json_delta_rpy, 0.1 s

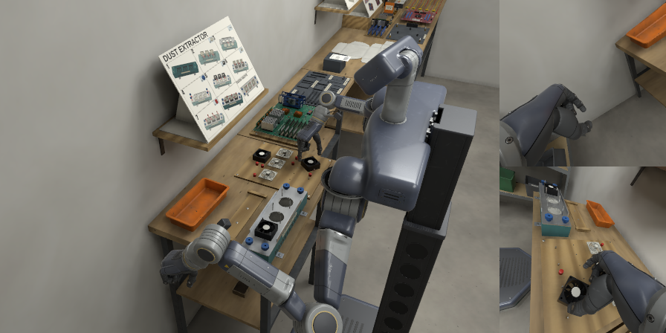R 356 -354 60, -19 15 -97, 60 80 1, 55, tips 15 -1 124, 15 94 125, 6 44 74, -10 40 66, -21 40 59. L 418 464 153, -1 0 -100, -100 1 1, 11, tips 15 -29 125, 15 -65 126, 7 -44 74, -10 -40 66, -21 -39 60. Base. Camera -69 1030 1064, 36 -72 -59, -90 -45 -1

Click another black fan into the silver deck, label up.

{"right": {"position": {"x": 0.4, "y": -3.0, "z": -3.0}, "rotation": {"roll": -0.1, "pitch": 0.1, "yaw": -0.2}}}
